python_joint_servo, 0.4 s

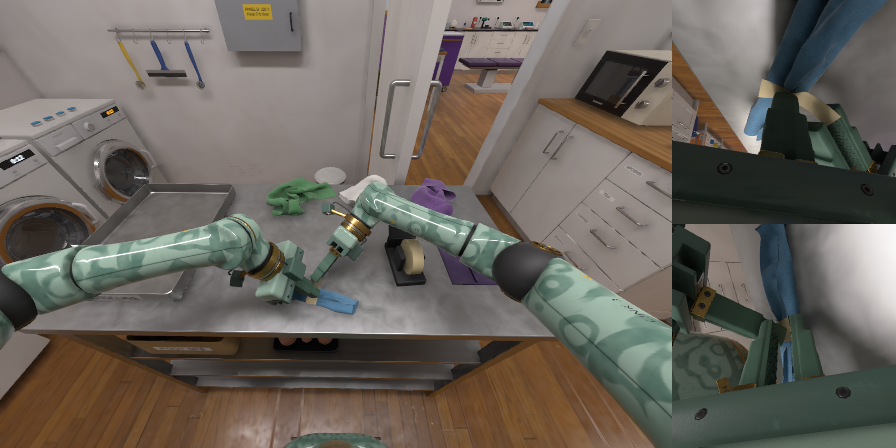R joints 71 15 -75 69 148 -96 10, 439 41 37, -55 62 -56, 63 -14 -77, 14. L joints 71 44 -81 119 96 -67 -11, 403 51 28, 1 -56 -83, 98 -14 11, 0. Torso joints 299. Base. Head 0 45. Camera 163 0 477, 71 0 -71, 0 -100 0
right.servo_j([1.245, 0.263, -1.309, 1.203, 2.580, -1.677, 0.170])
right.gripper.move(0.014)
left.servo_j([1.243, 0.765, -1.415, 2.080, 1.681, -1.175, -0.193])
left.gripper.move(0.000)
torso.move(0.299)
base.move(0.000, 0.000, 0.000)
head.move(0.000, 0.786)

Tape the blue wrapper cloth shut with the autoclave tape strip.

left.servo_j([1.245, 0.763, -1.416, 2.078, 1.684, -1.179, -0.190])
head.move(-0.001, 0.786)
